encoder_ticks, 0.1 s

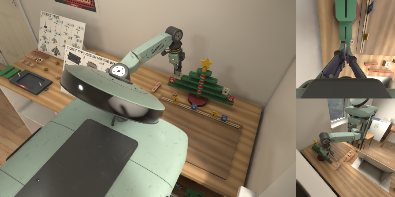R joints -50 108 84 72 66 96 -119, 810 80 162, 1 -18 -98, -100 -5 0, 2. Torso joints 576. Base. Camera -133 -242 986, 60 33 -73, 48 -88 0
1480,3271,3001,2870,2798,3141,695,2,576,0,0,2048

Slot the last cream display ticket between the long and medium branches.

1479,3268,3003,2873,2801,3137,696,0,576,0,0,2048
